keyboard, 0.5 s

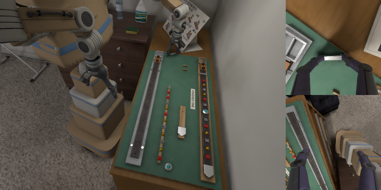R -162 543 489, 1 100 0, -89 0 46, 126, tips 0 -74 146, 0 74 147. L 261 728 1047, 0 100 0, 89 0 46, 44, tips 0 30 146, 0 -31 146. Base. Camera 757, 3 76 65, 100 -4 0

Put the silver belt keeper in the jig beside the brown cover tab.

L> r33 x15
